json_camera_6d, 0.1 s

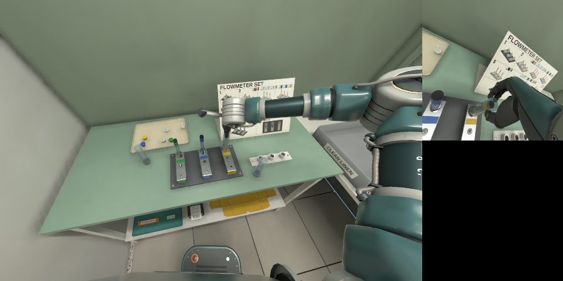R 70 -36 627, 1 65 76, 17 -75 64, 25, tips 14 28 124, 24 67 125, 6 68 125, -10 40 61, -21 39 55. Base. Camera 1476, 0 -64 -77
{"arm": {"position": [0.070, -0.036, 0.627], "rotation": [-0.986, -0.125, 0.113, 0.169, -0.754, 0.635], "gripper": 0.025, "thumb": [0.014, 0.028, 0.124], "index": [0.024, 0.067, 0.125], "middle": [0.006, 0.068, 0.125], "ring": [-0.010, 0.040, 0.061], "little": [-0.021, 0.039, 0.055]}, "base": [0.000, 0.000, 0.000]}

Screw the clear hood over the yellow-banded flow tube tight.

{"arm": {"position": [0.071, -0.037, 0.627], "rotation": [-0.786, -0.473, 0.398, 0.619, -0.605, 0.501], "gripper": 0.010, "thumb": [0.016, 0.042, 0.120], "index": [0.023, 0.060, 0.123], "middle": [0.005, 0.060, 0.122], "ring": [-0.010, 0.040, 0.058], "little": [-0.021, 0.039, 0.053]}, "base": [0.000, 0.000, -0.001]}
